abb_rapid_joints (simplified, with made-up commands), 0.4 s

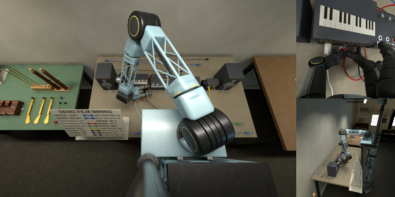R joints -24 80 28 116 63 -67 55, 481 286 46, 51 -29 -81, -1 -94 34, 0, tips 0 -11 172, 30 95 176, 0 8 176, -30 106 171. Torso joints 789. Base. Head 0 69. Camera -6 204 1114, 36 0 -93, 0 -100 0
MoveAbsJ [-24.1,80.2,27.6,115.7,62.9,-66.7,54.6], v10, fine, tool0;
g_MoveTo 0.0;
Set_thumb [0.0,-10.9,172.1];
Set_index [30.3,95.1,175.8];
Set_middle [0.0,8.3,175.6];
Set_ring [-30.3,106.2,171.5];
Set_torso [788.6];
Set_base [0.0,0.0,0.0];
Set_head [0.0,68.8];

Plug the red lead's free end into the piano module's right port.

MoveAbsJ [-23.6,80.2,27.2,114.6,62.6,-65.7,53.5], v20, fine, tool0;
Set_thumb [0.0,10.7,160.1];
Set_index [30.3,94.4,176.1];
Set_middle [0.0,-29.2,151.3];
Set_ring [-30.3,108.0,170.6];
Set_head [0.0,68.6];
